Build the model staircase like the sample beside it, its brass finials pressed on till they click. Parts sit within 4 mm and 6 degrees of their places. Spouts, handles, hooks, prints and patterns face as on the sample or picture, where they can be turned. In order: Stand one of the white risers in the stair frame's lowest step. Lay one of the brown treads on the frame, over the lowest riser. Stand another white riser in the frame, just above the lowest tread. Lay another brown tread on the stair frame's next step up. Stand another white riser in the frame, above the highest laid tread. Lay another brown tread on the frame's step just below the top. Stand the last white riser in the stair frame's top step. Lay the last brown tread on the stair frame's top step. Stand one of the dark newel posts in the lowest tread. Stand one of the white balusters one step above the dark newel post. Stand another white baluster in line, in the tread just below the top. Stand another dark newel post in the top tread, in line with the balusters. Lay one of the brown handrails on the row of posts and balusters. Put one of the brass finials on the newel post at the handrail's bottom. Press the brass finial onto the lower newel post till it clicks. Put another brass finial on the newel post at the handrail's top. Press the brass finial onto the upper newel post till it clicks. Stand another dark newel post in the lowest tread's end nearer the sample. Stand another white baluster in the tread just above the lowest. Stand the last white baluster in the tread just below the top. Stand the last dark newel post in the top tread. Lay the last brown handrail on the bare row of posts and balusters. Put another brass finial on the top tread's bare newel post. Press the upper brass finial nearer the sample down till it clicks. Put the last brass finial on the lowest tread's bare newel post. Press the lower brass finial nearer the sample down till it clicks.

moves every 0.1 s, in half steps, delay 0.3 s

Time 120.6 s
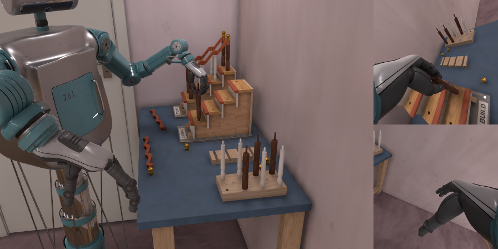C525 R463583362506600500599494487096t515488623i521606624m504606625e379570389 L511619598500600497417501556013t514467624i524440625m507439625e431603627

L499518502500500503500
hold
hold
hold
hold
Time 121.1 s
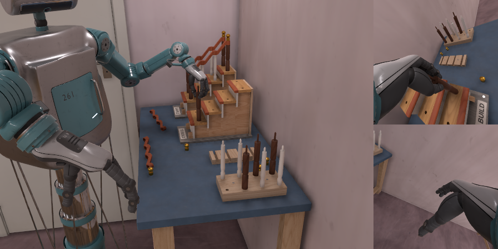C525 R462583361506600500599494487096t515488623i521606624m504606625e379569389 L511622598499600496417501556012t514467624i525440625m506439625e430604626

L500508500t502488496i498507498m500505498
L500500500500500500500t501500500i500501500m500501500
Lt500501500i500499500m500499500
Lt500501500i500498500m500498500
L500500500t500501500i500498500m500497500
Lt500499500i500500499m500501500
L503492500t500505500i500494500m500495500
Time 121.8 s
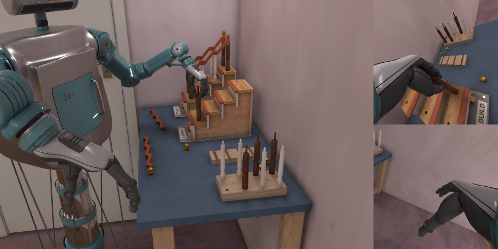C525 R463583362506600500599494487096t515488623i521606624m504606625e379570389 L511622598499600496417501556016t514469624i525439626m506438625e430604626

L501478498t500507500i499492500m500493500
L500458500t501507500
L500440500t501500500i499500500m501500500
L502420494
L502408486
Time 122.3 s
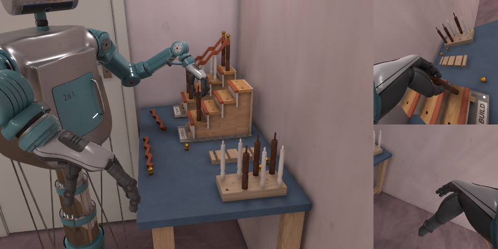C525 R463583362506600500599494487096t515488623i521606624m504606625e379569389 L511620598499600496417501556025t514473624i525433626m506433625e430603627

L505410470
L508422451500502500500
L513452430500504500500
L518486412499506502500e545472491
L520516401497508500500
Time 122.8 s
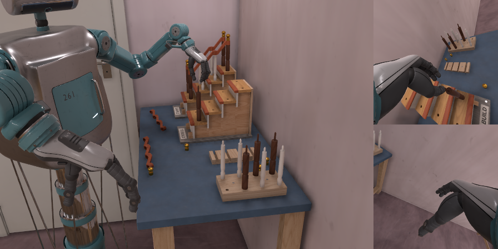C525 R463583362506600500599494487096t515488623i521606624m504606625e379569389 L512599595499600496417501556025t515473624i524433626m507433625e439593631

L524536396498510499500
L524548396500512497500
L525552397498512499500
L529550396498512499500
L533546394501512498500
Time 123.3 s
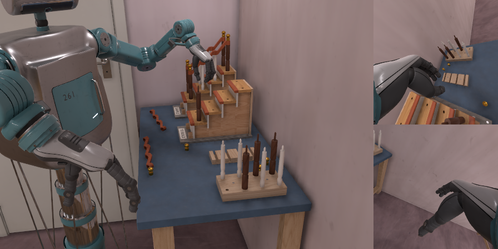C525 R463583362506600500599494487096t515488623i521606624m504606625e379570389 L516597572498600497421501561025t515473624i524433626m507433625e451586628

L538540395501512498500
L544534398501512498500
L549530400501512496500
L554526401501512496500
L557528401503508497500
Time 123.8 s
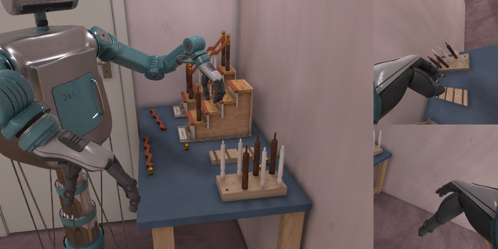C525 R463583362506600500599494487096t515488623i521606624m504606625e379569389 L524609545498600498427500569025t515473624i524433626m507433625e464593610

L557532404501506498500
L549540410
L538544419
L527544438500500497500
L518540458
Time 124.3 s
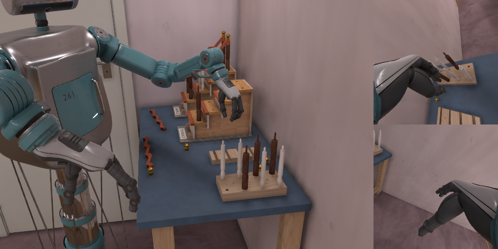C525 R463583362506600500599494487096t515488623i521606624m504606625e379569389 L538617520499600500434499575025t515473624i524433626m507433625e475593584

L510532477
L504524493
L500514500
hold
hold
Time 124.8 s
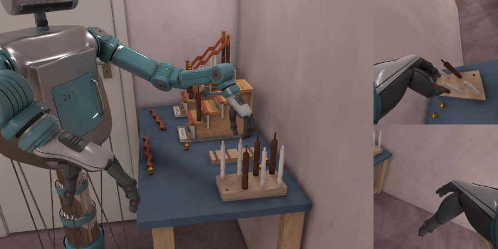C525 R463583362506600500599494487096t515488623i521606624m504606625e379570389 L545627505500600500434500575025t515473624i524433626m507433625e477591569

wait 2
L499510502
L497522500
L498534499
L498540499t500497500i500504500m500502501
L500538500t500495500i500506500m500504501
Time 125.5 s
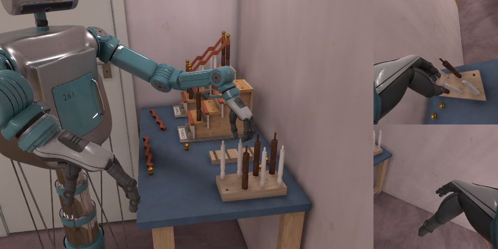C525 R463583362506600500599494487096t515488623i521606624m504606625e379570389 L545629505500600500434500575025t515473624i524433626m507433625e476592569

L500526500t500495500i500506500m500505500
L500514500t500495500i500506500m500506500
Lt500496500i500506500m500506500
Lt500496500i500506500m500506500
Lt500496500i500507500m500506500
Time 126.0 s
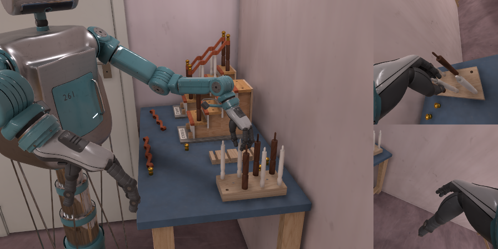C525 R463583362506600500599494487096t515488623i521606624m504606625e379570389 L545638505500600500434500575017t515469624i524438626m507437626e474595568

Lt500499499i500503499m500502499
Lt500492498i499503498m499503498
Lt501486495i498505497m499505496
Lt502482494i498506497m499507496
Li498507497
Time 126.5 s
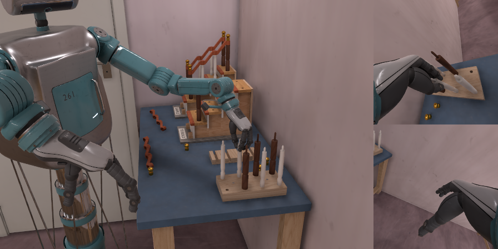C525 R463583362506600500599494487096t515488623i521606624m504606625e379569389 L545638505500600500434500575008t515467625i524445626m507443626e474595568

Li498508497m500508497
L500498500
L500490500
L500478500
L500462500
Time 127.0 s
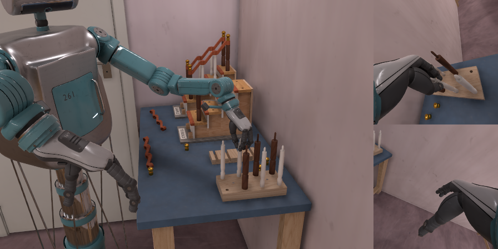C525 R463583362506600500599494487096t515488623i521606624m504606625e379570389 L545638505500600500434500575006t515464624i523445625m506443625e474595568

L502452501
L500454506
L498466511
L496470529
L495468549
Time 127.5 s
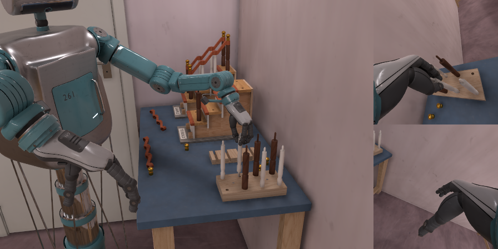C525 R463583362506600500599494487096t515488623i521606624m504606625e379570389 L545631505501600500434500575006t515465624i523445625m507443625e475593569

L491462574502496501500
L488456590502492501500
L483452599500486500500
L478452599500480500500
L472450600503478500500
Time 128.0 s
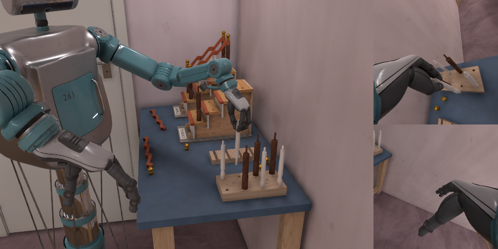C525 R463583362506600500599494487096t515488623i521606624m504606625e379570389 L544622515500600500433500575006t515465624i523445625m507443625e476592578

L466448598503478500500
L460448595500478500500
L454450593500476500500
L453452594502476501500
L453456597500476503500
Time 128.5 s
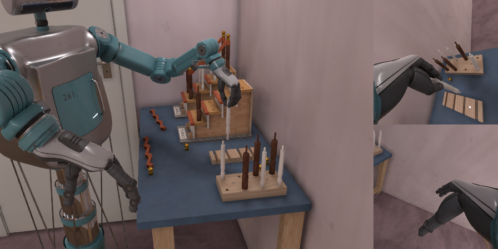C525 R463583362506600500599494487096t515488623i521606624m504606625e379570389 L537609541501600501422500562006t515465624i523445625m507443625e471592600

L462464602499476502500
L473474608499476502500
L490486613497480503500e448482558
L505496613497484503500e455492540
L516506604500490503500
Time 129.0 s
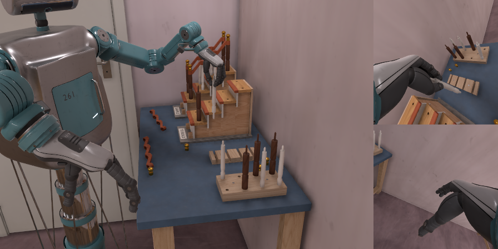C525 R463583362506600500599494487096t515488623i521606624m504606625e379570389 L526597567501600501410501544006t515465624i523445625m507443625e460586621

L518510589
L515514566
L512516545
L507518522
L503518505
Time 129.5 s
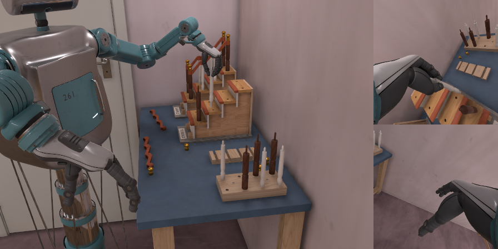C525 R463583362506600500599494487096t515488623i521606624m504606625e379570389 L526596594500600500406500533006t515465624i523445625m507443625e449584631

hold
L498504499
L500500500500498500500t501485495i499507498m499509496
hold
L500500500
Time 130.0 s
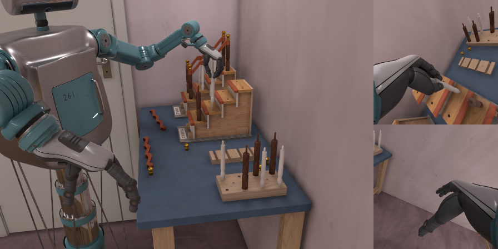C525 R463583362506600500599494487096t515488623i521606624m504606625e379570389 L528600600500600500406500533006t515465624i523445625m507443625e447585631

hold
hold
L504504498
L507510498
L507514498
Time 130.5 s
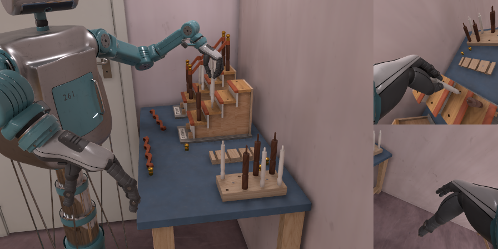C525 R463583362506600500599494487096t515488623i521606624m504606625e379569389 L528600600500600500405500532006t515465624i524445626m507443625e447585631

L503516500
L500516500
L498514499
hold
L500504500
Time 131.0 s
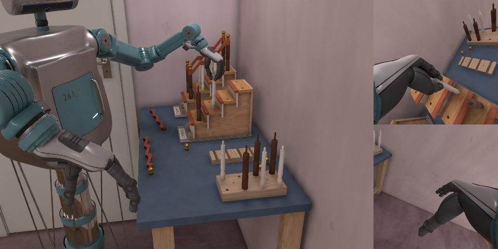C525 R463583362506600500599494487096t515488623i521606624m504606625e379570389 L529603600500600500405500532006t515465624i524445626m507443625e447586631

L502502501
hold
L500502500t502482494i498508497m499510496
L496508499500500497500t502480493i498509496m499511495
L493514499500500494500
L494518500501500496500t502480492
L496522499
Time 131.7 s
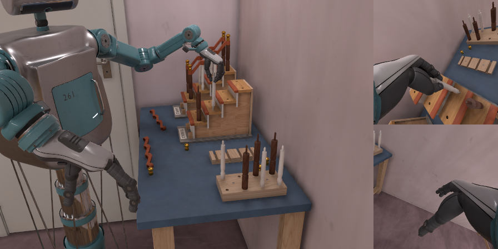C525 R463583362506600500599494487096t515488623i521606624m504606625e379570389 L529604600500600500405500532006t515465624i524445626m507443625e446587631

L497524500
L500524500
L500522500
L499520502500500503500
hold
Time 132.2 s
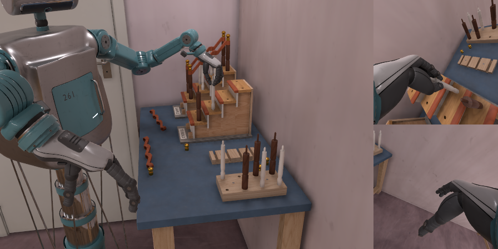C525 R463583362506600500599494487096t515488623i521606624m504606625e379570389 L528609600503600501405502532005t515464624i524446625m507443626e443591630

hold
hold
hold
hold
L500510500499500502500t501490497i499504499m499506498
L500502500500500500500t500501500i500501500m500501500
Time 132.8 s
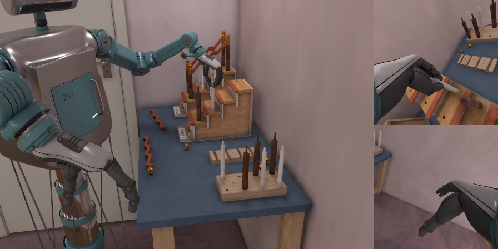C525 R463583362506600500599494487096t515488623i521606624m504606625e379570389 L528610600503600501405503532005t515464624i524446625m507443625e443592630

L500500500i500499500m500499500
Lt500501500i500498500m500498500
Lt500501500i500497500m500497500
L500500500t500499500i500500499m500500499
L500492500t500505500i500494500m500494500
L500482500t500508500i500490500m500491500
L501468498i499491500m500492500
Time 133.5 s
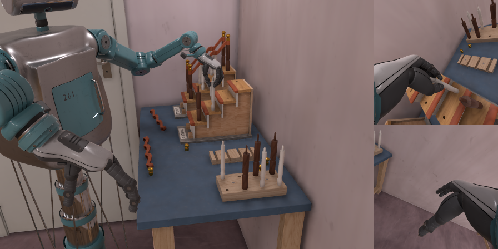C525 R463583362506600500599494487096t515488623i521606624m504606625e379570389 L528610600503600501405503532010t515467624i525443625m507440626e442592630

L501462498t500503500m500497500
L499470492i499498500
L497482482
L496492462500504500500
L494496442500508500500
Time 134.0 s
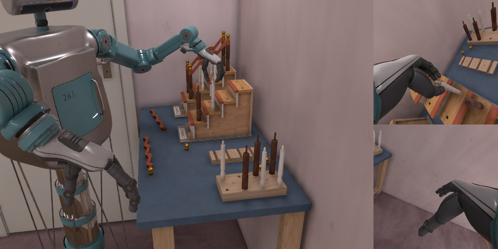C525 R463583362506600500599494487096t515488623i521606624m504606625e379569389 L528603600503600501405503532025t515474624i524434625m507432625e444589631

L491502421500516500500
L492506406501526498500
L491508397503536500500
L492508393503542500500
L495510393502546501500
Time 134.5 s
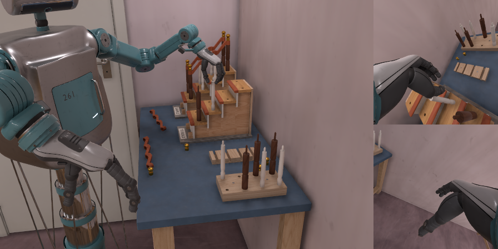C525 R463583362506600500599494487096t515488623i521606624m504606625e379569389 L526602585503600501408502540025t515473624i524434625m507433625e448587629

L499512391502546501500
L503514392502546501500
L511516393500544500500
L519524398499542502500
L525532400499540502500
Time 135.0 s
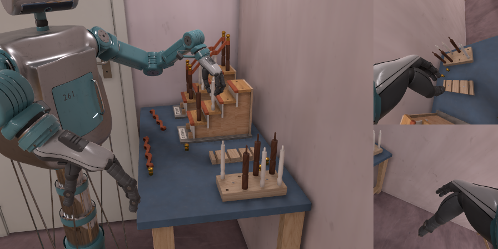C525 R463583362506600500599494487096t515488623i521606624m504606625e379569389 L525605557503600503431500572025t515473624i524434625m507433625e460589618

L520538401497538503500
L513540403497538503500
L506542402499534502500
L500542402499528502500
L498542411499518502500
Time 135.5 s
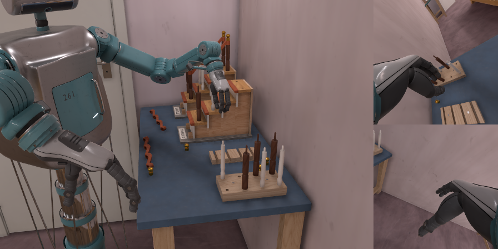C525 R463583362506600500599494487096t515488623i521606624m504606625e379569389 L530613530501600501463499593025t515473624i524434625m507433625e472592597

L497538424500510500500
L496534444498504499500
L497530463
L499526483
L500520494
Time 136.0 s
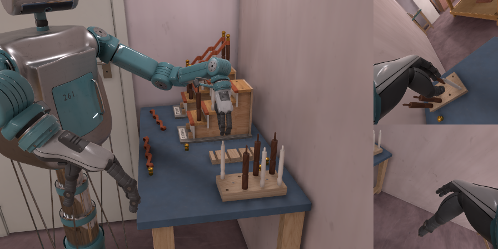C525 R463583362506600500599494487096t515488623i521606624m504606625e379569389 L530623506500600501481499598025t515473624i524434625m507433625e476592577

L500512500
hold
hold
hold
hold
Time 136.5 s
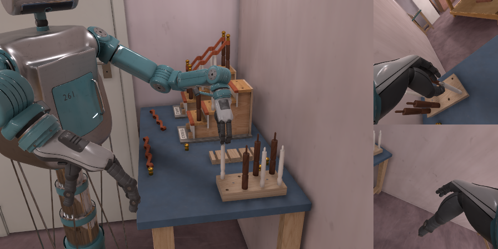C525 R463583362506600500599494487096t515488623i521606624m504606625e379570389 L529629503501600500481500598025t515473624i524434625m507433625e475594573

L500508500
L500520500
L499532502
L499538502t500498500i500502500m500503500
L500534500499498502500t500496500i500504500m500505500
L500526500t500496500m500505500
L500514500500500500500t500496500i500504500m500505500
Lt500496500i500504500m500505500
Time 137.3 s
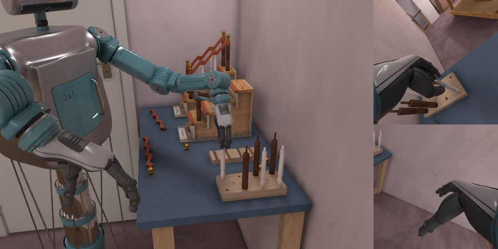C525 R463583362506600500599494487096t515488623i521606624m504606625e379570389 L529634503500600500481500598024t515473624i524434625m507433625e474596573

Li500504500m500505500
Lt500496500i500504500m500506500
Lt500501500i500504500m500503500
Li500504500m500500499
Li500505500
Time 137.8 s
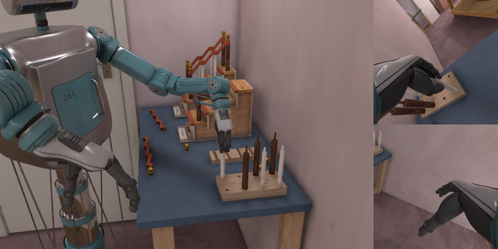C525 R463583362506600500599494487096t515488623i521606624m504606625e379569389 L529638503500600500481500598012t515467624i524440625m507441626e473597572

Li500505500
Lt500498500i500500499m500501500
Lt500493498i499501499m500503499
Lt501491498i499501499m500504499
L500492500t501491498i499503499
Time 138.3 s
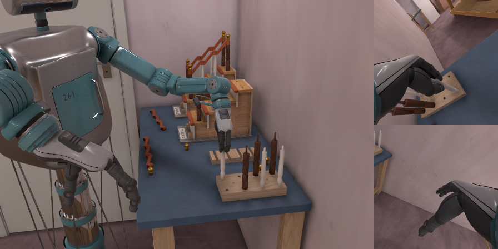C525 R463583362506600500599494487096t515488623i521606624m504606625e379569389 L529638503500600500481500598010t515469624i524446626m507442625e473597572

L500480500t501491497i499504498m499505498
L500464500t501490497i499505498
L500454500
L500456503m500506498
L502466507
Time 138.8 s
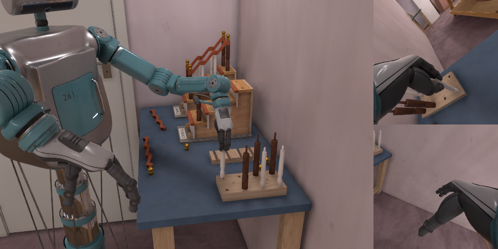C525 R463583362506600500599494487096t515488623i521606624m504606625e379570389 L529636503500600500481500598007t515466624i524445625m507443625e473597573

L506472524
L510472543502498501500
L513466564502494501500
L514460581500492500500
L515456592500486500500
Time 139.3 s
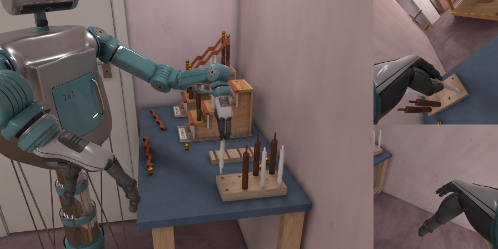C525 R463583362506600500599494487096t515488623i521606624m504606625e379570389 L530626505500600500481500598007t516466624i524445625m507444625e475594575

L516452598502482501500
L516448598503480500500
L513446595501478498500
L510442593500478500500
L505438592502480501500
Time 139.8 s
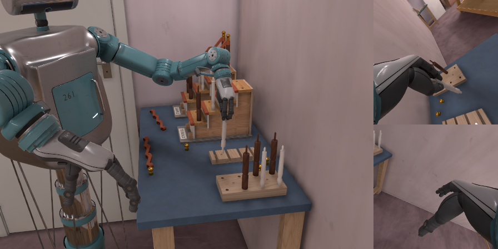C525 R463583362506600500599494487096t515488623i521606624m504606625e379570389 L534615527500600500471500596007t516466624i524445625m507444625e475591589

L504436590502480501500
L502436589500480500500
L503436592500480500500
L503440595500482500500
L509450597500482500500
